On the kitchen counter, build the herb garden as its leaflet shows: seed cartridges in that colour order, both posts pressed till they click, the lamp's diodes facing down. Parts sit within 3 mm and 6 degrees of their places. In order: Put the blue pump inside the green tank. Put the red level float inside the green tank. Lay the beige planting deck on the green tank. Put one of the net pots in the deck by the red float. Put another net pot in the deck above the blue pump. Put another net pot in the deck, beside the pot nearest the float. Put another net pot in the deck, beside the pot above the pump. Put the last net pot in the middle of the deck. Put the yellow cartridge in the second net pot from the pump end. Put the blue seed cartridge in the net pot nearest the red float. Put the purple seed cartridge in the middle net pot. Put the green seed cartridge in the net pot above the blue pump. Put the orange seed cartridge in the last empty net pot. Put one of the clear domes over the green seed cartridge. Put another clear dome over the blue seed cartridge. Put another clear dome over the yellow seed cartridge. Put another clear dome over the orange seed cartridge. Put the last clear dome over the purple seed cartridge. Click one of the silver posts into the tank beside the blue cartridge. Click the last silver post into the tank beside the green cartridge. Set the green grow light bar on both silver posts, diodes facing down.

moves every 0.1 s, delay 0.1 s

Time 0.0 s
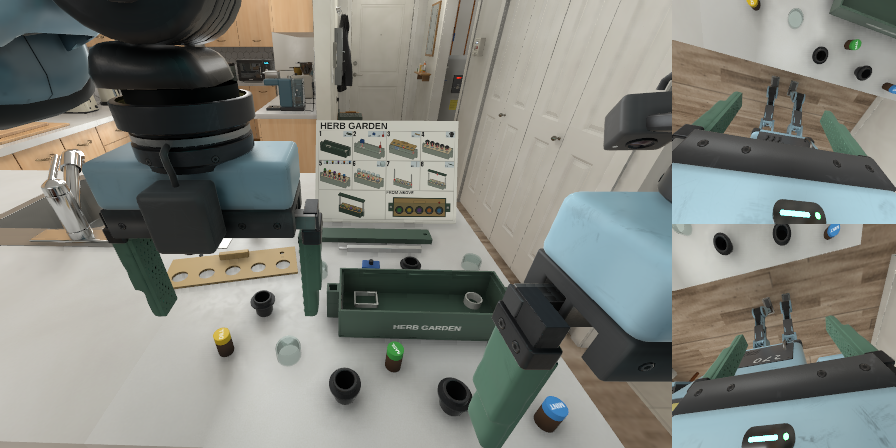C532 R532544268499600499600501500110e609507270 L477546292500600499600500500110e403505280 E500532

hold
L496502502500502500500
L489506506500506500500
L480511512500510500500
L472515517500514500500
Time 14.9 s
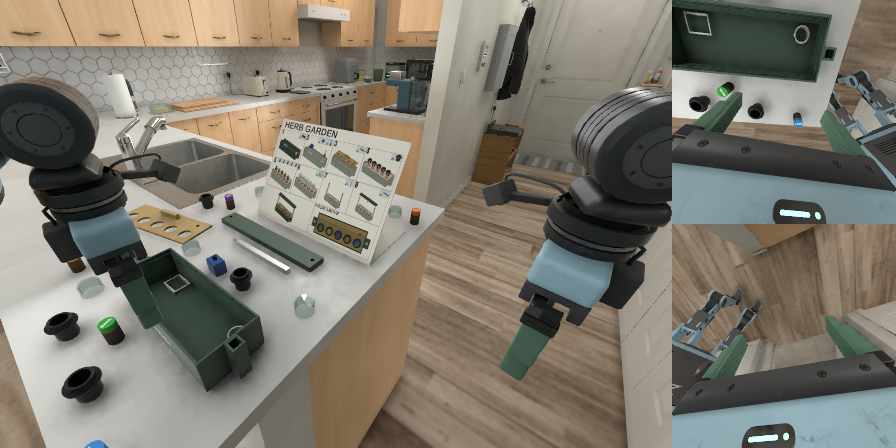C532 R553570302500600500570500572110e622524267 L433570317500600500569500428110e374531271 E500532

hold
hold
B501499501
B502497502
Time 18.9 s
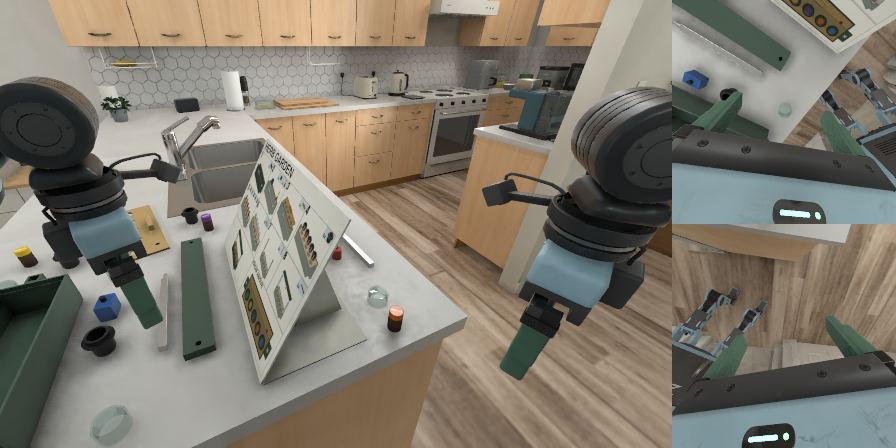C532 R553570302500600500570500572110e621524265 L433570317500600500569500428110e373531271 E500532

B517474515
B516476514
B515477513
B513479512
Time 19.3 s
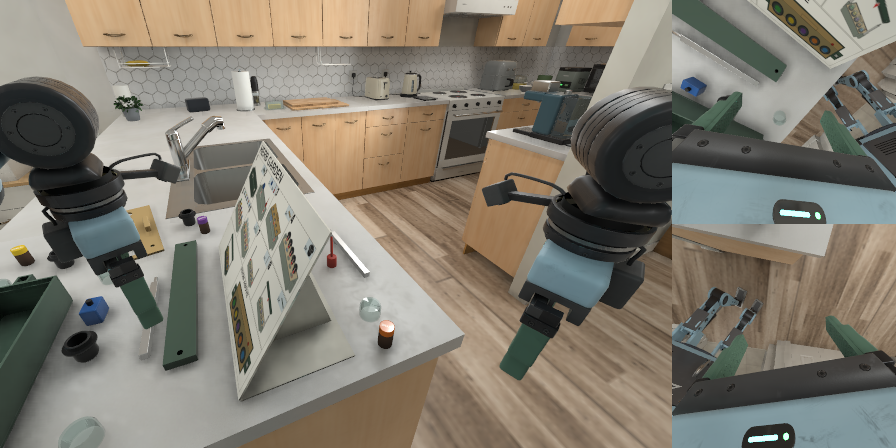C532 R553570302500600500570500572110e621524265 L433570317500600500569500428110e373531271 E500532

B511482510
B510484509
B509486508
B507489507
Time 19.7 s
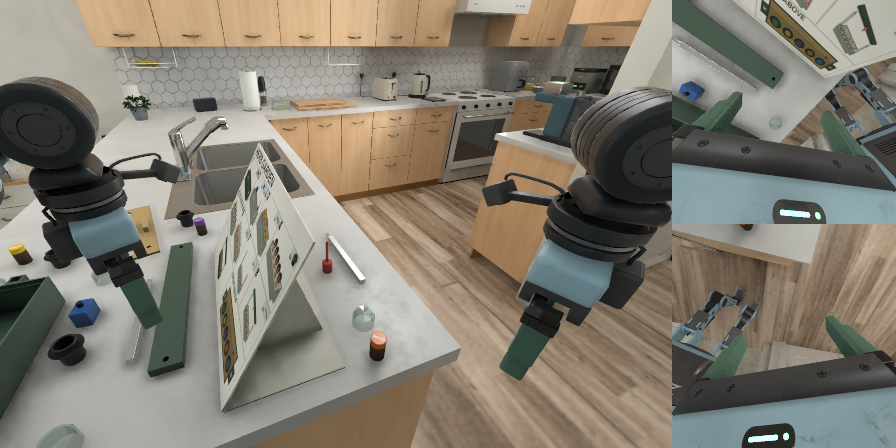C532 R553570302500600500570500572110e622524266 L433570317500600500569500428110e374531271 E500532

B506491505
B504494503
B503496502
hold
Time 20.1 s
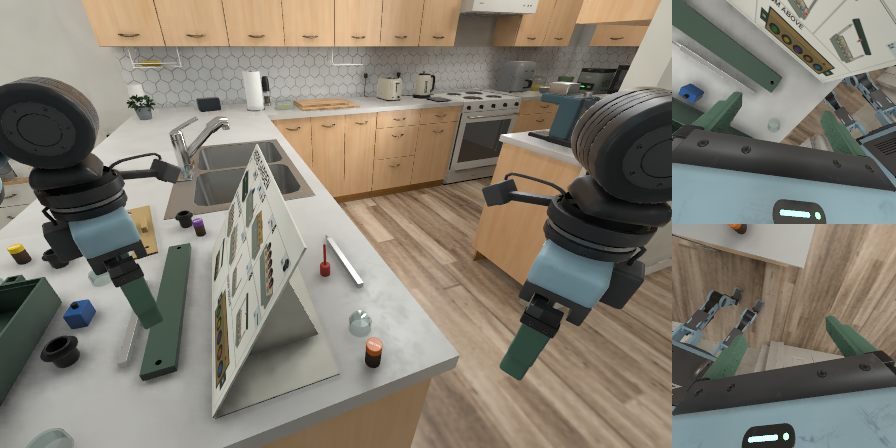C532 R553570302500600500570500572110e622524266 L433570317500600500569500428110e374531271 E500532

hold
hold
E502501
E519511
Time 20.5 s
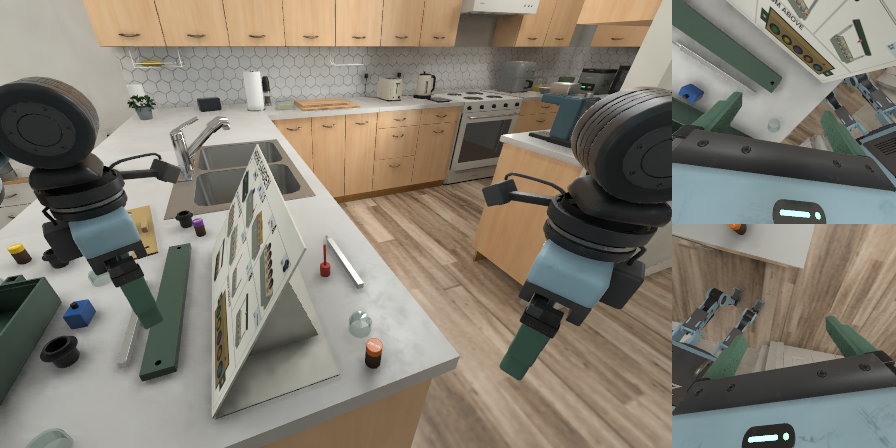C532 R553570302500600500570500572110e622524267 L433570317500600500569500428110e374531271 E500532

E547528
E576545
E590553
E581548
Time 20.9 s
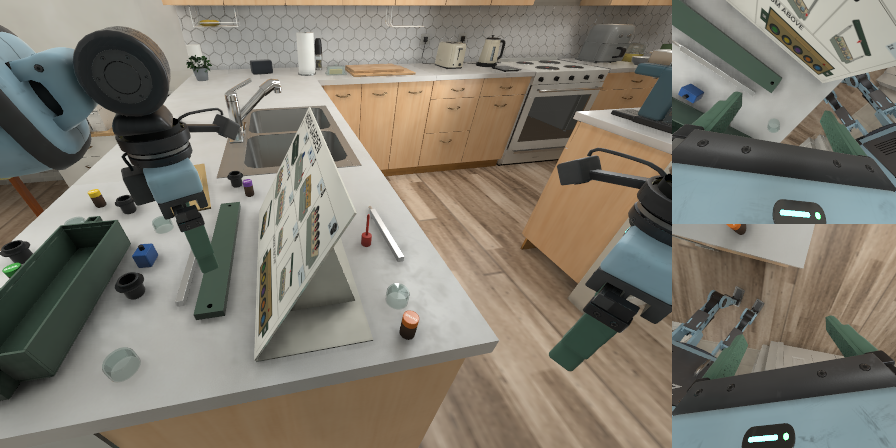C539 R567567290500600500583500556110e628521241 L454567330500600500553500415110e386528297 E512539

E553532
hold
hold
hold
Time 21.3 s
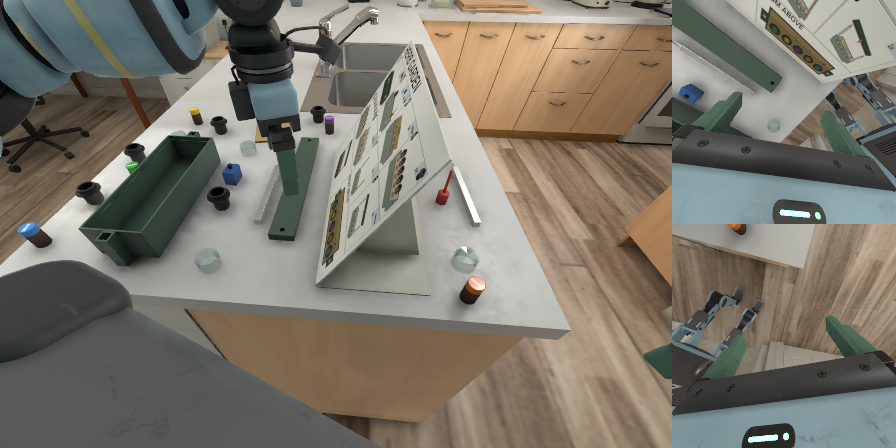C547 R580564274500600500594500535110e627518213 L478564339500600500532500405110e405526322 E525547

hold
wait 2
R497501511502500501460 L494504508500502500460
R494503525504499502460 L487508517500505500460
R490505540506498502460 L478513528500508500460
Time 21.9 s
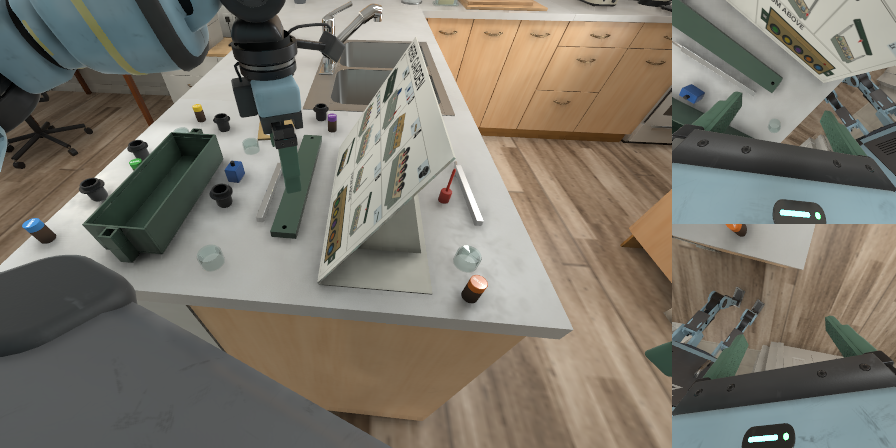C547 R580564276499600502594500535101e627518213 L478564341500600500530500405108e404526323 E526547

R488506551509498503460 L471516536500510500473
R487507556510498504463e488502531 L469518539500510500500
R487507557510498504500 L469518539501511500500
R487507556510498504500 L469518539501511500500
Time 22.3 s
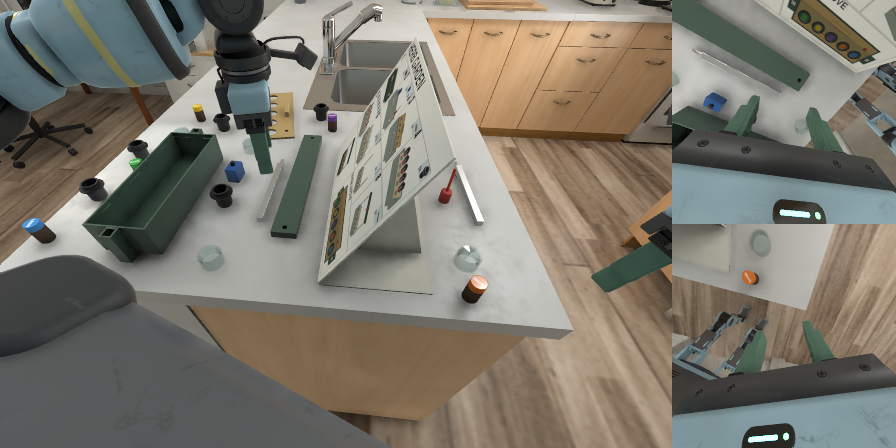C547 R575567296495599513593500538044e623519226 L466571354501600499517499401066e399531321 E526547

R486507556510498504500 L469519539501511501500e495506498
R486506557511498504500 L469518540501511501500e499504500
R487506557511499504500 L469518540501511500500e501505501
R487507556510499504500 L470520538501511500500
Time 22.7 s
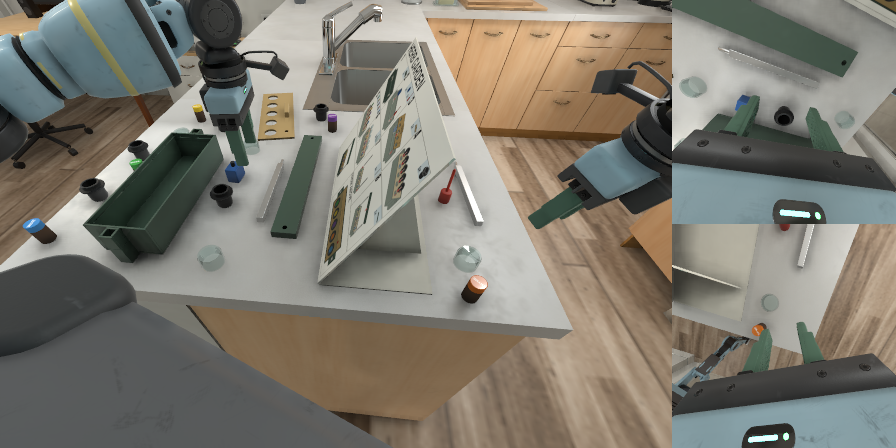C547 R569570321488596526591500541036e616523240 L452579372500600499500499400066e397535320 E526547

R487506556510498504500 L472521536501510500500
R487506556510498504500 L479521527501507500500
R487506557511498504500e472513529 L487518517501504501500
R487508556511498505500 L495509508501502500500
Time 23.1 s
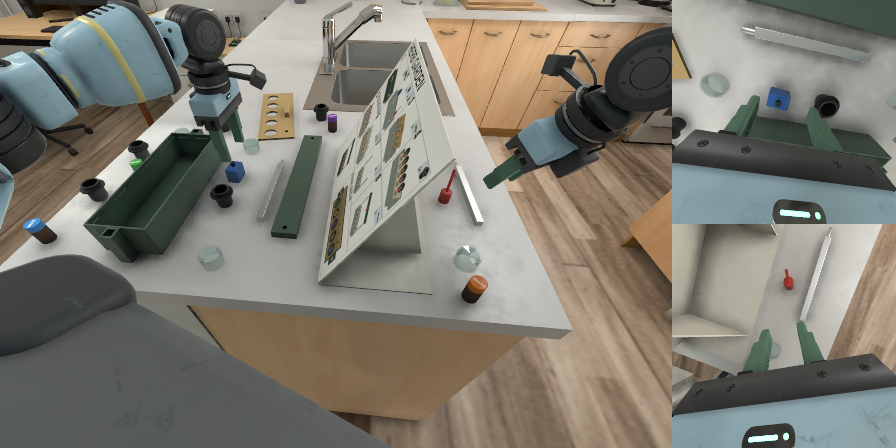C547 R563573345481590539590500543036e606529253 L440589386500600499486499401066e399538322 E526547

R488510553510499505500 L499503502500501500500
R492512540507499503500
R495513525505500501500
R498508512
